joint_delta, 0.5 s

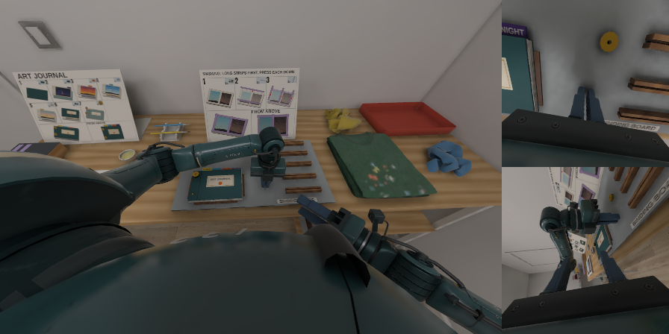R joints 29 59 -72 134 -4 -6 128, 326 -20 156, 39 91 -18, 12 -24 -96, 55. L joints 50 27 -65 95 -125 96 78, 446 111 21, 0 1 -100, 35 -94 -1, 6. Torso joints 392. Base. Head 22 50. Camera 101 29 536, 60 24 -77, 38 -93 0

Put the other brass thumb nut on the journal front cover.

L514506511519517520502532 B500500500 E500500
